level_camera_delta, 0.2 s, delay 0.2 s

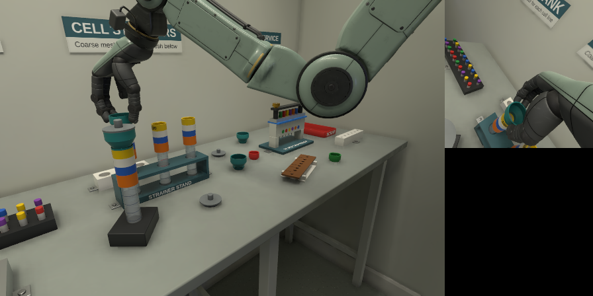R -230 104 546, 0 100 0, -90 0 43, 48, tips 20 23 148, 31 90 150, 8 89 150, -13 51 67. Base. Camera 320, -1 33 94, 100 3 0

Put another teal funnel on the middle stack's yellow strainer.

R510470507500502500521t500489500i500511500m500511500r500500509 B500500500
